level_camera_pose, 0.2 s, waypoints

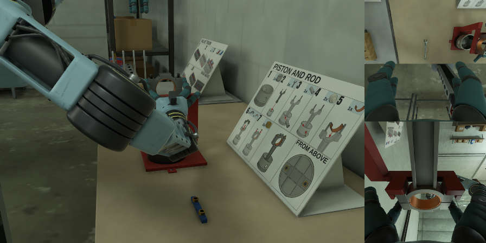R -48 201 865, -19 -36 91, -98 -1 -21, 112, tips 19 -92 115, 19 92 115, -19 51 132, -19 -51 132. L -147 -5 1137, 0 100 0, 22 0 -98, 112, tips 19 66 131, 19 -66 131, -19 -66 131, -19 66 131. Base. Camera 416, 0 33 95, 100 0 0
R488550466481464591402499479112t500500500i500500500m500500500r500500500 L463499534500600500522500402112t500500500i500500500m500500500r500500500 B500500500

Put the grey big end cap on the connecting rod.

R488551466t500501500m500491501r500510501
